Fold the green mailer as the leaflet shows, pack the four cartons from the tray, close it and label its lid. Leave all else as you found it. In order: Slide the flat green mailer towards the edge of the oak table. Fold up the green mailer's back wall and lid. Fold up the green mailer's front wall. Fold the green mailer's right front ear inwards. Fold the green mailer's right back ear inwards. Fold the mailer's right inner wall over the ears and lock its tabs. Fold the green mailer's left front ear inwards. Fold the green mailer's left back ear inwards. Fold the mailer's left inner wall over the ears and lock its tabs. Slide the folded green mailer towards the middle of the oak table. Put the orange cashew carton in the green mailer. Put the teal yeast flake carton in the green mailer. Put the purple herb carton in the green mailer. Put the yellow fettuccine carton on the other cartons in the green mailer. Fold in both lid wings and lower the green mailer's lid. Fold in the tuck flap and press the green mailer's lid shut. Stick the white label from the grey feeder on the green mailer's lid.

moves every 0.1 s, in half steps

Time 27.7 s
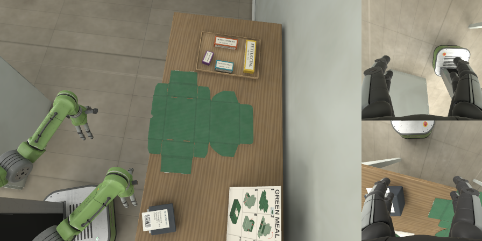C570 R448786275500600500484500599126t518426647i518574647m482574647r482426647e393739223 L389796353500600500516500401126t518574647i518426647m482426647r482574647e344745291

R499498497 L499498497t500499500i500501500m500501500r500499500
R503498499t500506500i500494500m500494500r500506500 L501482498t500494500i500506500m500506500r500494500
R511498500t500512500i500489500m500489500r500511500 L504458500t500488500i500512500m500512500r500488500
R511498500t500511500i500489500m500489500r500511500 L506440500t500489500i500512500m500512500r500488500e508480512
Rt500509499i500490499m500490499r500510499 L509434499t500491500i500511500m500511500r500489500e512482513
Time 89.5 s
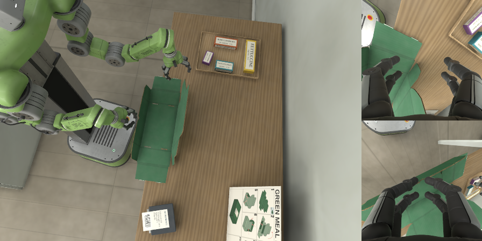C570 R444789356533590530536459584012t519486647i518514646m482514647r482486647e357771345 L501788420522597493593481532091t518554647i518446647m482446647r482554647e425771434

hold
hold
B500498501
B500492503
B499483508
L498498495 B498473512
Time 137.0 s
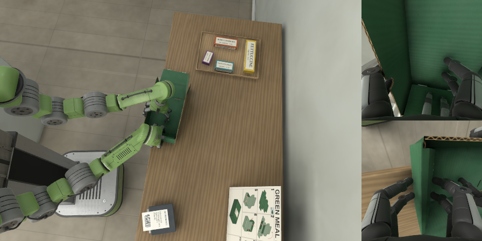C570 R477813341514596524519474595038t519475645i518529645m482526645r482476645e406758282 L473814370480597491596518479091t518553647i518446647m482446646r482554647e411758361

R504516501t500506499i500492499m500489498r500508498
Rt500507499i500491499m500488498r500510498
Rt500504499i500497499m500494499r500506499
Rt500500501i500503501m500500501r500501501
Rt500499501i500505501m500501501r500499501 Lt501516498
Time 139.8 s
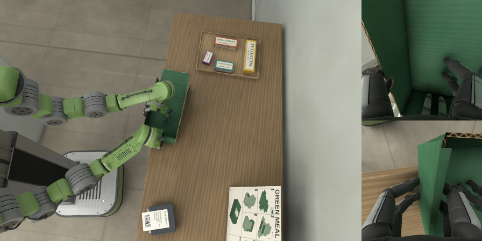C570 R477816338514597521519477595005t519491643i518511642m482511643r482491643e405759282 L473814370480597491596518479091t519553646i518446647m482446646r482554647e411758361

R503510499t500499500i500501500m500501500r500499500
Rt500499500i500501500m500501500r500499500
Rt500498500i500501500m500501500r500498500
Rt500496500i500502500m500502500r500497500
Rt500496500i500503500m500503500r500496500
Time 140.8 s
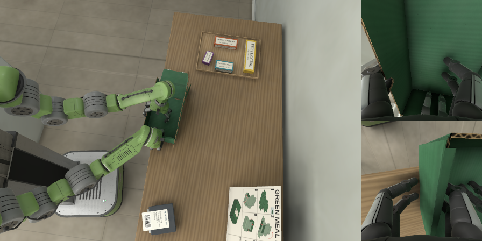C570 R477817338514597521519477595015t519485643i518516643m482516643r482485644e405759281 L473814370480597491596518479091t519553646i518446647m482446646r482554647e411758361

R504424500507500498500t500498501i500499500m500500501r500498501e497484492
R503420499509500499500t500496502i500503502m500503502r500496502e499484491
R503432488511500504500m500503501r500496501
R499452470509498514500t500497501i500503501m500503501r500497501
R499484465507498516500t500497501i500503501m500503501r500497501
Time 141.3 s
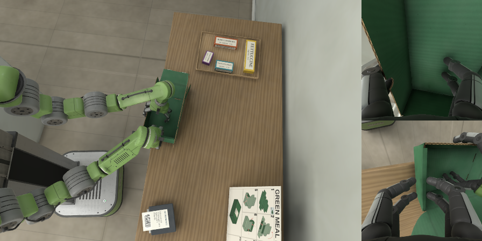C570 R476798335511595529519470593021t519481645i518518645m482519645r482481645e405755278 L473814370480597491596518479091t519553647i518446647m482446646r482554647e411758361

R501514481505500510500t500497501i500504501m500503501r500497501
R503536497t500497501m500503501r500497501
R504540501i500503501 Lt500516498
R503540499m500503501
R503540499i500504502m500503502r500499500 Lt500514499
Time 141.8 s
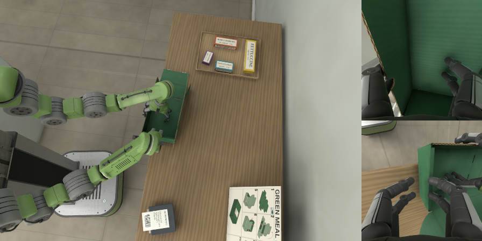C570 R476799332509594533520466592027t519478646i518521644m482521645r482478646e406756276 L472814370479597491596518479093t519555646i518446647m482446646r482554647e412758361

Ri500503503
Ri500503503 Lt500512499
Ri500504504m500503503 Lt500512499
Lt500511499
Rm500503503
R503520503i500505504m500503503
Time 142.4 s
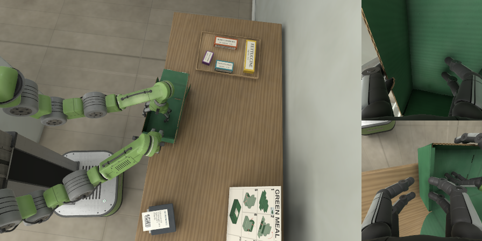C570 R476799332509594534520465592028t519478646i518521645m482522645r482478646e405756275 L472814370479597491596518479093t519555646i518446647m482446646r482554647e412758361

R503490503 Lt499510500
R504478506m500503502
Rm500501500 Lt500511500
R501494503t500499500i500499499m500499499
R502500501i500497498m500498499 Lt501513499
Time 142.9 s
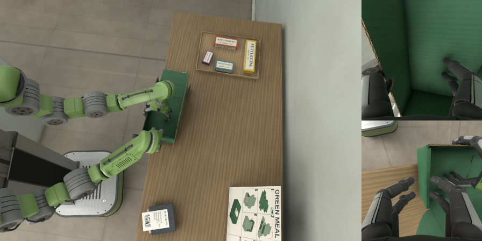C570 R476796332507595531521468593032t519478646i518526649m482525648r482478646e406753277 L473814370480598491596518479090t518552647i518446647m482446646r482554647e411758361

hold
Rm500499499 Lt501513499
hold
R506504502
hold
hold
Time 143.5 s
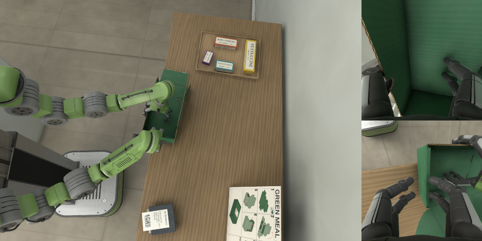C570 R476796332507595531521468593030t519477646i518523647m482523646r482478646e407753277 L473814370479597491596518479090t518552646i518446647m482446646r482554647e412758361

Lt501514499
hold
R504504501
R504508501
R504512501
R502520501 Lt501514499
R504530501
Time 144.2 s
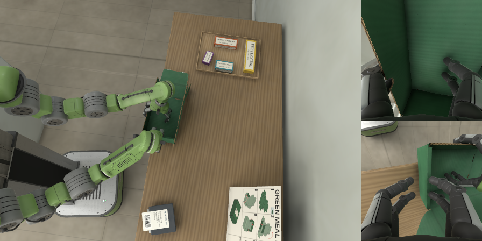C570 R476798332507595531521469593030t519477646i518523647m482523646r482478646e406754277 L473814370479597491596518479091t518552646i518446647m482446646r482554647e411758361

R504536501
R503542499 Lt501514499
R503544499
Rm500500501
Ri500500502 Lt500511500
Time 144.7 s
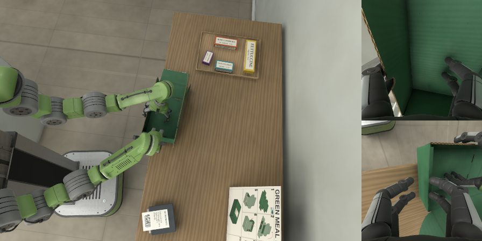C570 R476800333508594534520465592031t519477646i518523645m482523645r482478646e406755276 L472814370479597491596518479093t519555646i518446647m482446646r482554647e412758361

Rm500500502
hold
Ri500500503 Lt500510499
R503534499t500497500i500503503m500504502r500496500 L498532499
R504504501t500491500i500510503m500510502r500490500 L498508499t499510499
R503470497t500486500i500518502m500518501r500486500 L499482504497502512500t499509500
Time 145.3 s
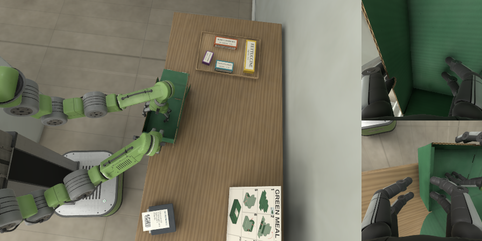C570 R476800332507594532521467592042t519471646i518528647m482529647r482472647e406755276 L472813370477597491596520479097t519559646i518446647m482446646r482554647e412757361

R504460467489496500500t500483500i500526501m500522500r500483500 L509466532510504495500
R500462425489492496500t500483500i500518499m500518499r500483500 L514454563524504473500t500498500e471510502
R490482395487490495500t500489500i500509498m500509499 L497436557522502451500t500492500
R489486390489490496500i500502499r500493500 L480418524512498438500t500491500
R495490393489490496500 L471422482496480445500
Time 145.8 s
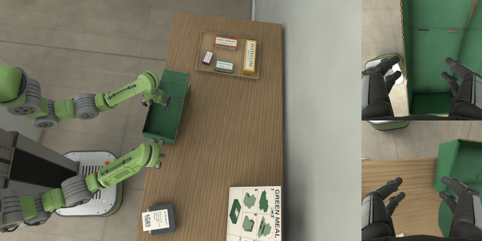C570 R477793312508597524513475596080t519452647i518548647m482548647r482453647e403753270 L473798381512599503597489480094t518556646i518446647m482446646r482554647e399762360

R501492395486490497500 L473442448481460462500
R503494396486490497500 L481470424471444482500
R503496394486488497500 L486488411467436498500e468496479
R500494392489488496500 L484496404465432506500e478500479
R498492396489490496500 L482496405465432506500e478506480
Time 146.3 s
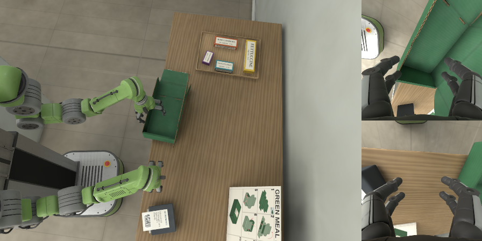C570 R477791285510598515503484599081t519452647i518549647m482548647r482452647e400754260 L469792360525596490591480535092t518554646i518446647m482446646r482554647e385763355

R496492395487490495500 L475496404465432506500e471510480
R496492395486490497500 L468496408465432508500
R498492396486490497500 L451496412467434513500
R500492397486490497500 L435498419467436517500
R500492397487490495500 L422498424466438521500
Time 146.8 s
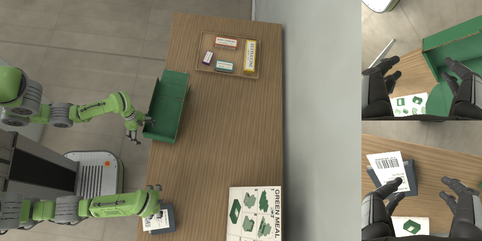C570 R478789258512599506493495600081t519452647i518549647m482548647r482452647e398755253 L458791338526594478555504583092t518554646i518446647m482446646r482554647e373763350

R498492400489490496500e502514473 L415498426467440524500
R496494434493494497500 L413498427467442524500
R498498473 L412498429467442524500
L411500431467440524500
L415498432470444522500
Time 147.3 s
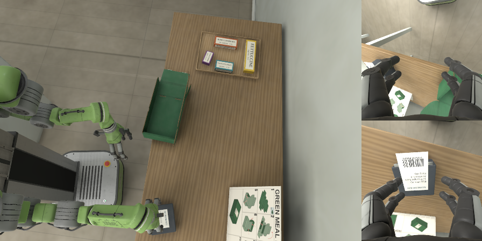C570 R477788247514599502490499599081t519452647i518549647m482548647r482452647e398757249 L436790319524591465503536593092t518554646i518446647m482446646r482554647e353764350

L441498453479462515500
L473500481
L494502498497498503500
hold
hold
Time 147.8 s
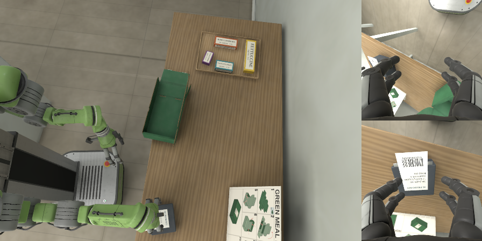C570 R478789247514599502490500599081t519452647i518549647m482548647r482452647e398757249 L431790315523589461490542590092t518554646i518446647m482446646r482554647e347764352

hold
hold
R496496500
R494496500 L497500501
R494496500
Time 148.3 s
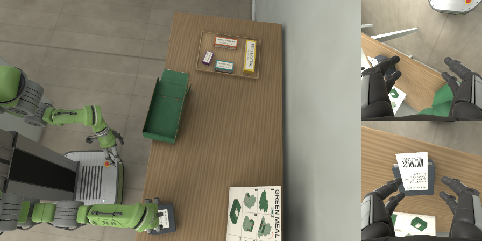C570 R477788247514599502490500599081t519452647i518549647m482548647r482452647e398756249 L431790315523589461490542590092t518554646i518446647m482446646r482554647e347764352

L497500501
hold
hold
B500502500
B500506499
R497498501 B500512496
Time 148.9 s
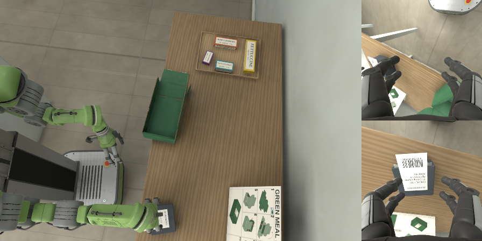C570 R477788247514599502490499599081t519452647i518549647m482548647r482452647e397756250 L431790315523589462490541590092t518554646i518446647m482446646r482554647e347764353

B500519494
B500526492
B500532491
B500538489
B500544487
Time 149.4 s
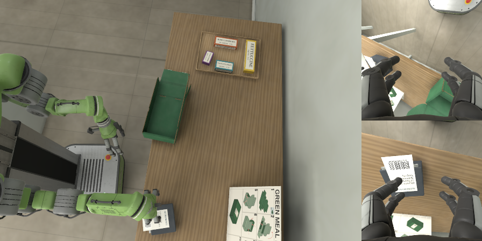C570 R475788257514599502493499600081t519452647i518549647m482548647r482452647e396756262 L431790327522589461493541591092t518554646i518446647m482446646r482554647e348764366

B500550485
B500555484
B501559483
B501563482
B501566481
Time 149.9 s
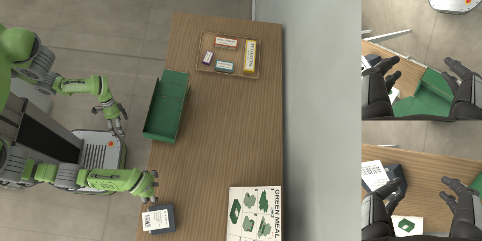C570 R473788275514599501498499600081t519452647i518549647m482548647r482452647e394756287 L433790347520589460498541591092t518554646i518446647m482446646r482554647e352764394

B500569480
B501571479
B501573478
B501573478
B501574478
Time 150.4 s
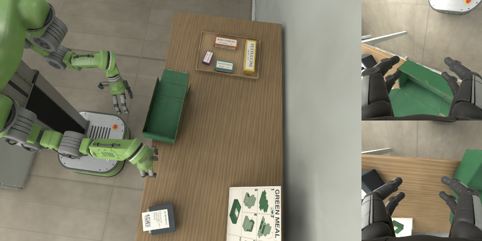C570 R471788304514599500506500600081t519452647i518549647m482548647r482452647e393756319 L437790379517589458505542591092t518554646i518446647m482446646r482554647e359764429

B501573479
B501572479
B500570480
B500568480
B500564481
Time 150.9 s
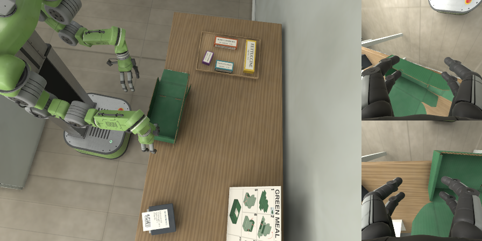C570 R471788331514599498513500599081t519452647i518549647m482548647r482452647e395756352 L443790408513589457512542590092t518554646i518446647m482446646r482554647e369764464

B501560482
B501556484
B500552485
B500546486
B500541488
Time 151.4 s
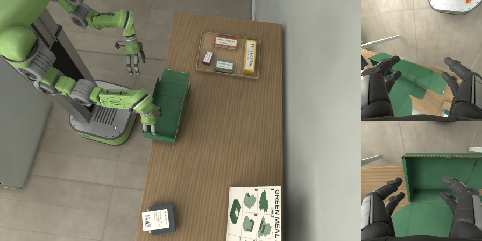C570 R473788352514599498519500598081t519452647i518549647m482548647r482452647e398756377 L449790430511589456517542589092t518554646i518446647m482446646r482554647e379764490

B500535490
B500529492
B500522493
B500515495
B500508498
